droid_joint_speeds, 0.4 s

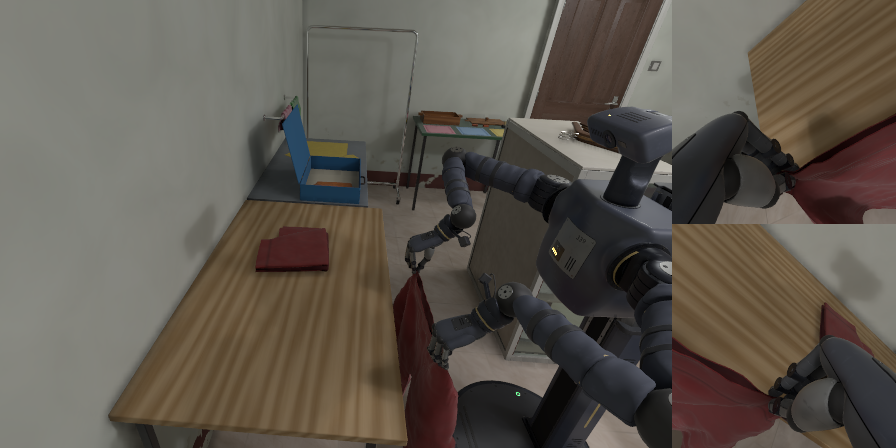R joints 95 50 -108 134 41 -78 94, 461 -152 924, 6 0 -100, 100 0 6, 0, tips 16 39 125, 22 51 126, 4 47 125, -13 47 121, -27 49 109. L joints 88 58 -100 135 40 -76 86, 460 184 923, 5 0 -100, -100 0 -5, 0, tips 12 -42 124, 22 -50 126, 2 -51 126, -12 -47 122, -28 -49 109. Torso joints 667. Base. Camera 733 778 1607, -1 -87 -50, -100 -1 4

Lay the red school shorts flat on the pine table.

[-0.19, -0.06, -0.18, -0.11, -0.32, 0.10, 0.13, 1.00, 0.000, 0.000, 0.000, 0.000, 0.000, 0.000, 0.000, 0.000, 0.000, 0.000, 0.000, 0.000, 0.000, 0.000, 0.000, -0.20, -0.05, -0.15, -0.11, -0.32, 0.12, 0.12, 1.00, 0.000, 0.000, 0.000, 0.000, 0.000, 0.000, 0.000, 0.000, 0.000, 0.000, 0.000, 0.000, 0.000, 0.000, 0.000, -0.003, 0.000, 0.000, 0.000]
